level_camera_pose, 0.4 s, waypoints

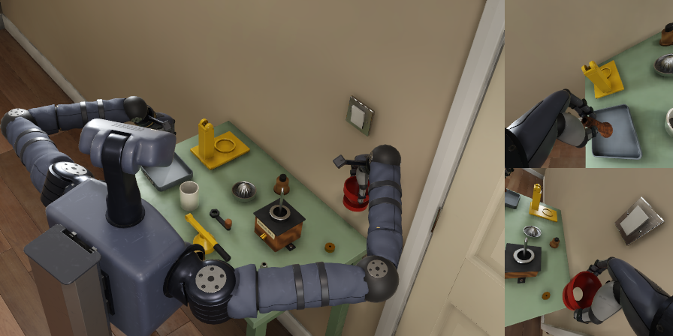R 345 1175 1196, 0 100 0, -2 0 100, 72, tips 15 4 124, 24 91 126, 6 92 125, -10 42 56, -22 42 51. L -204 1317 1501, 0 100 0, -54 0 -84, 11, tips 15 -32 124, 23 -57 126, 5 -59 125, -10 -43 56, -22 -42 51. Base. Camera 1449, 4 68 73, 100 -5 0
R586794549500600500498500600072t500500500i500500500m500500500r500500500l500500500 L449829625500600500446500416011t500500500i500500500m500500500r500500500l500500500 B500500500

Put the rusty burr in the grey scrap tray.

R586794549500600499499501600058t501527497i499487500m500487499r501499500 L450836625500600500446500416001t503478492i497513495m500511495
